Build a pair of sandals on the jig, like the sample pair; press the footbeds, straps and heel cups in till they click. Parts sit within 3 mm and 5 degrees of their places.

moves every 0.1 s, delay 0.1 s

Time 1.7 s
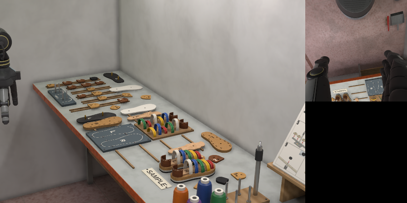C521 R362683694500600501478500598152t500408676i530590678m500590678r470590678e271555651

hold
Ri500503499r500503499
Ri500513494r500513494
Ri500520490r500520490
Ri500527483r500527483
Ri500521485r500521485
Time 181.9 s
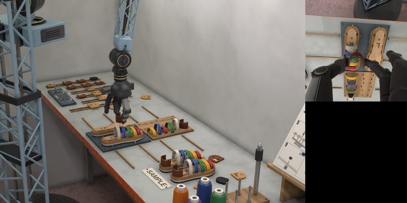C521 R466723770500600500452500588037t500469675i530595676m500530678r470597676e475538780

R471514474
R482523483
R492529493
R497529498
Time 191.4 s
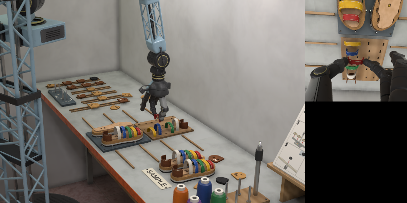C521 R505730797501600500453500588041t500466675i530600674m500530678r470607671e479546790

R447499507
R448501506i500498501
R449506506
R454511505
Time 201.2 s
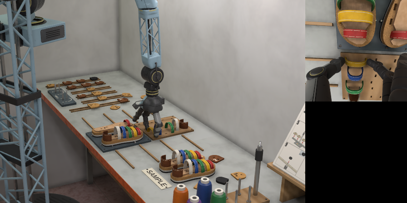C521 R503747788500600500453500588063t500456676i530622659m500541678r470625657e484563784

Rt500511498i500498502m500482496r500494505
R500499500t500516496i500494505m500475493r500493506
R500494500t500516497i500492506m500476494r500492506
R499487500t500517497i500492506m500475494r500492506
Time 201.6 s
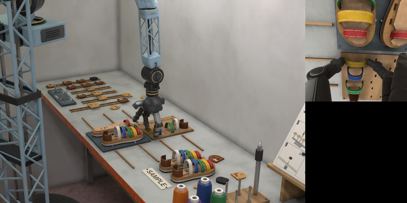C521 R503747788500600500453500588059t500457676i530617663m500539678r470619662e484562784

R494478501i500494504r500492506
R486471504i500498501r500492505
R471471509r500492505
R458475513i500503498r500492505
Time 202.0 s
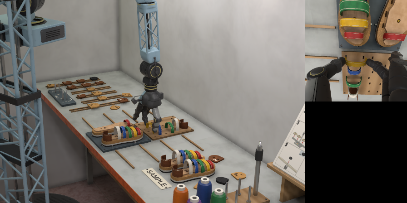C521 R500739789500600500453500588059t500457676i530606672m500539678r470610668e482555785

R448482516r500492505
R446487516i500504497r500492504
R446495516e498496540
R452502514e500506536
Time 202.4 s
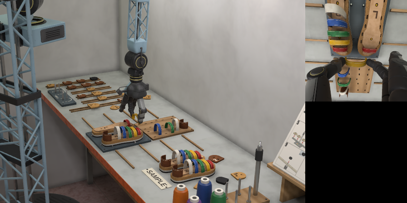C521 R482731794500600500453500588059t500457676i530605672m500539678r470600674e479546799

R466512509r500496501e504516527
R482518505e506521518
R493515502e505518508
R498508501e503508503
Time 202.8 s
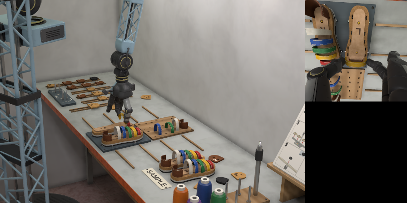C521 R467735798500600500453500588059t500457676i530602674m500539678r470594676e480552812

Re501502500
hold
hold
R500500500
hold
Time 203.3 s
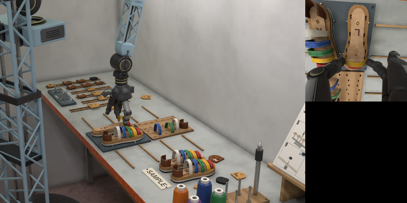C521 R467737798500600500453500588059t500457676i530602674m500539678r470594676e481553812

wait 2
R500503500500501500500
R501506500
R501507500
R501506500
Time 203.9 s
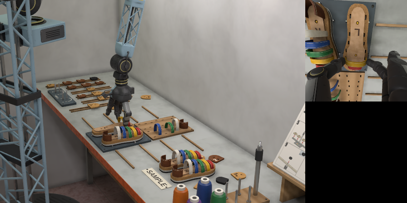C521 R467738798500600500453500588059t500457676i530602674m500539678r470594676e481554812

R499506500
R499505500
hold
hold
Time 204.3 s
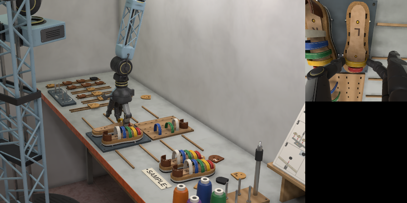C521 R467740798500600500453500588059t500457676i530602674m500539678r470594676e482557812

R500503499t500520496i500507496m500470492r500502500
R500506500t500532491i500508495m500454483r500503499
R500510500t500536488i500506496m500448478r500501500
R500514500t500536488m500447477
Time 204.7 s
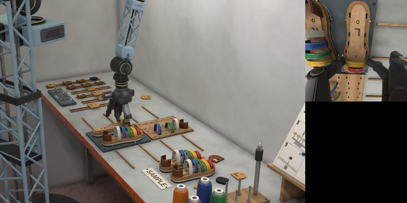C521 R467741798500600500453500588058t500458675i530606671m500539677r470596675e482557812

R500516500t500536488m500447478r500499501
R500519500
R500519500
hold
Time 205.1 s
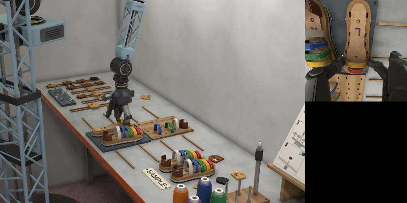C521 R467742798500600500453500588058t500459674i530604673m500540676r470596676e482558813

hold
R500510500t500530492i500503498m500453485r500499500
R500503500t500526495m500459489
R500499500t500523496m500463491r500499500
R500496500t500521496m500466492
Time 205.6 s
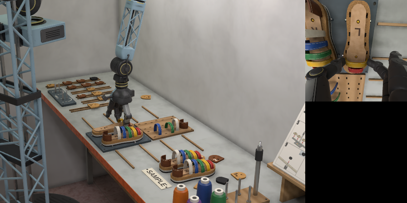C521 R467741798500600500453500588058t500458675i530604673m500540677r470594677e482558812

R499496501t500520496m500469492
R499497501500499500500t500519496m500471492
Rm500472493
Rt500518496
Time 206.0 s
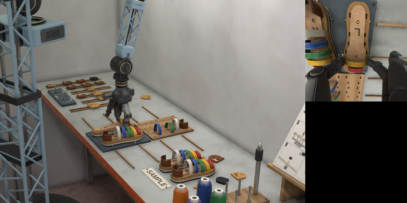C521 R467740798500600500453500588059t500458675i530604673m500540678r470594677e482556812

R500500500m500473493
Rt500517497
Rm500474494
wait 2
R500501500t500509499i500502499m500487498
R500502500t500499500i500501500m500499500
Rm500500499
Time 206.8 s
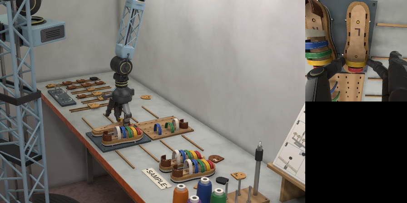C521 R467740798500600500453500588059t500458676i530604673m500540678r470594677e482556813

Ri500499500m500501500
Rt500499500
Ri500502499m500501500r500502499
R500498500t500495500i500507496m500504500r500504498
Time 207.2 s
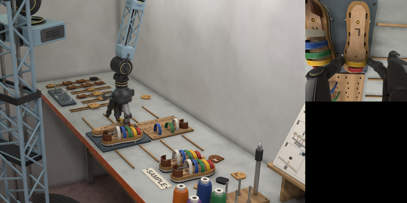C521 R467740798500600500453500588064t500455676i530599675m500542678r470594677e482557813

R500495500t500492500i500511493m500509500r500516492
R500484500t500493500i500515490m500507500r500517491
R503473500i500510493r500516490
R514470500i500514489r500513490
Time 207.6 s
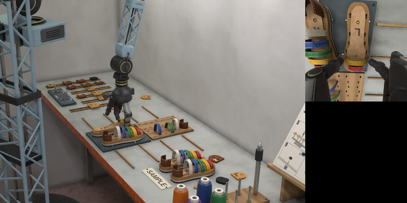C521 R467738798500600500453500588076t500450676i530608670m500549678r470607670e481554812

R528476500r500512490
R542486500i500509493r500509493
R551492500i500505496
R554497501i500504496r500502498
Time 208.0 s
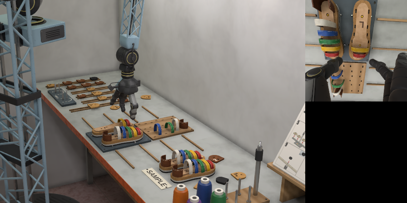C521 R479728799500600500453500588079t500448676i530621660m500550678r470624658e477542802

R555499501
R554501501i500502498r500501499
R555502500r500503497
R554504500r500503497
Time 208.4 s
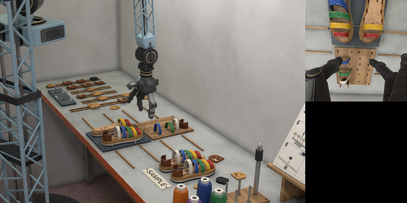C521 R501727799499600500453500588079t500448676i530624657m500550678r470621660e479545790

R552507501r500504496
R546513501r500503497
R536521501e510530496
R521530501
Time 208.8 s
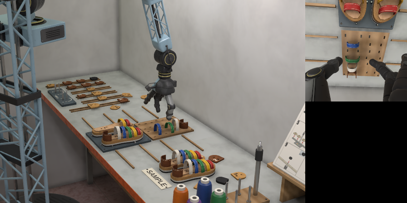C521 R521731800499600500453499588079t500448676i530625657m500550678r470621661e482555783

R509535500r500503497
R501532500
R500524500
R499513501r500503497
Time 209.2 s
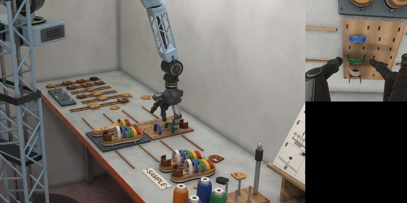C521 R525744800499600500453499588079t500448676i530625657m500550678r470619662e485567785

R499506500
Rr500503497
Rr500503497
hold
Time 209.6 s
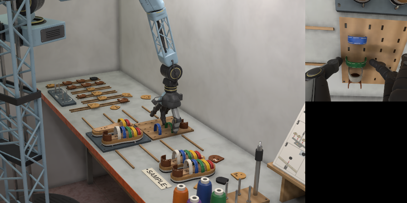C521 R525746800500600500453500588079t500448676i530625657m500550678r470617663e486568785

hold
Rt500504500m500496500r500509492
R499500500t500505500m500495500r500509492
Rt500505500m500495500
Rt500505500m500495500
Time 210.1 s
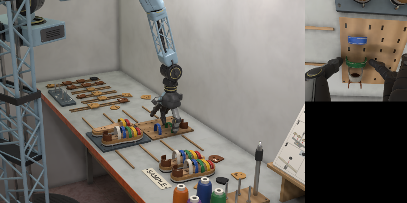C521 R524746800500600500453500588074t500450676i530625657m500547678r470619662e486568785

R500500500t500505500m500495500
Rt500505500m500495500
Rt500505500m500495500
Rt500505500m500495500
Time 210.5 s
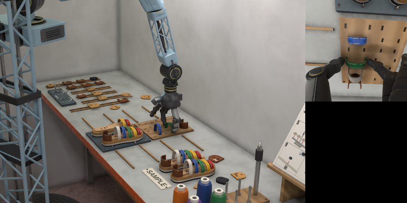C521 R524747800500600500453500588061t500456676i530625657m500541678r470620661e486568785

Rt500506499i500499501m500491498r500504496
Rt500519496i500494505m500471492r500501499
Rt500531491i500493506m500453482r500498502
R500499500t500536488i500492506m500449478r500495504
R500494500t500537487i500492506m500448477r500494505
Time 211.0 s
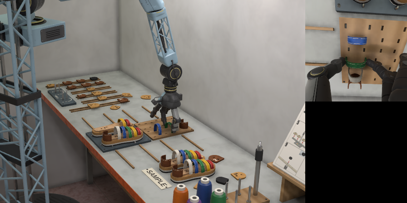C521 R524747800500600500453500588057t500458676i530620661m500538677r470618663e486568785

R500488500i500492506r500493505
R498479500i500492505
R494473500i500492505r500497502
R481470499t500536488i500492505
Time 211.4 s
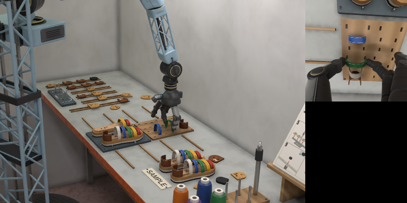C521 R524741800500600500453500588056t500459675i530609669m500538677r470607671e484561785

R465473498i500492505r500501499
R451480497i500492505
R445486497
R443491497
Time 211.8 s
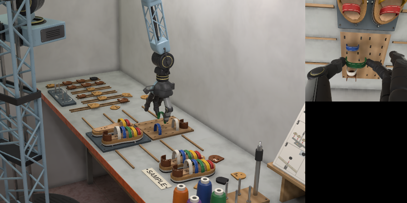C521 R512731799500600500453500588056t500459675i530601674m500538677r470604673e481551787

R443493497
R442493497
R442494497
R442495497
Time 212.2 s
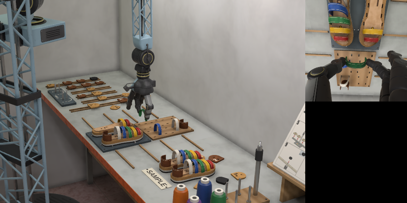C521 R486728797500600500453500588056t500459675i530598676m500538677r470603674e478542799

R444499497
R450506498e503511527
R459514498e507520523
R476521499e509527516
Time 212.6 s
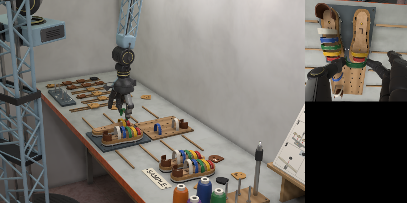C521 R465728795500600500453500588056t500459675i530598676m500538677r470603674e478546810

R490524499e509528510
R498518500500499500500e507519504
R500508500
R500502500
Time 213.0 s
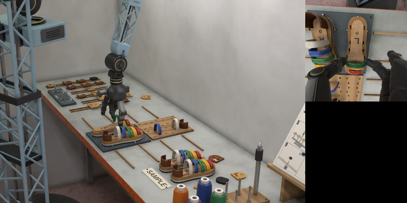C521 R461736795500600500452500588056t500459675i530598676m500538677r470603674e481554813

hold
hold
hold
hold
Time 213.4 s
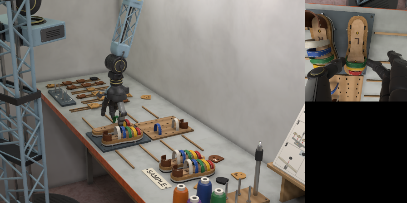C521 R461736795500600500452500588056t500459675i530598676m500538677r470603674e481554813

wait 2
R500501500
R500503500499501501500
R500505500
R500506500
R500508500
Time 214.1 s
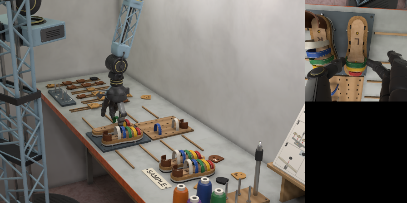C521 R461738795499600499453500588056t500459675i530598676m500538677r470603674e482556813

R500510500
R500511500
R500514501
R500517501
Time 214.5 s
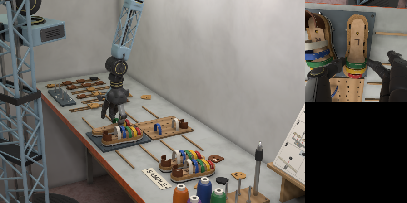C521 R461740795500600499453500588056t500459675i530598676m500538677r470603674e482558814

R500519501
hold
hold
hold
